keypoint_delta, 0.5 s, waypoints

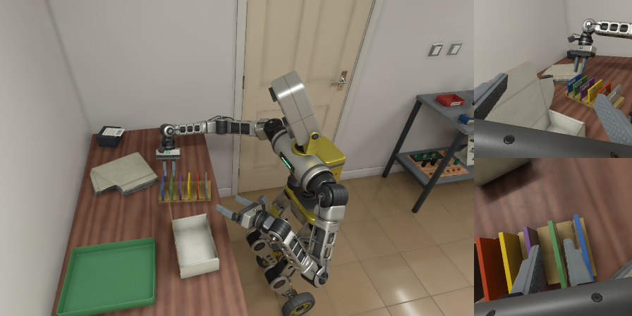R -293 1011 1082, 4 88 -47, -100 0 -7, 28. L 0 829 737, -80 7 59, 57 39 72, 110. Base. Camera 1159, 2 64 77, 100 -3 0

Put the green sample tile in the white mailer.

R502572489500503505500503504 L500500500
